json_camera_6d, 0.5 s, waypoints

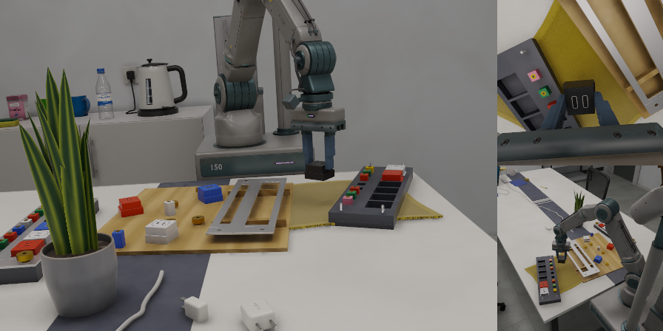R 155 -6 1137, 7 97 22, -76 -9 64, 41. Base. Camera 355, -7 -97 -22
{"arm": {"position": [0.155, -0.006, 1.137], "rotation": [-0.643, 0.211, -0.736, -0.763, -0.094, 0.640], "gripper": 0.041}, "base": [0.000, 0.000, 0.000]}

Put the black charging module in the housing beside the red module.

{"arm": {"position": [0.298, -0.016, 1.176], "rotation": [-0.413, 0.229, -0.882, -0.908, -0.022, 0.419], "gripper": 0.031}, "base": [0.000, 0.000, 0.000]}
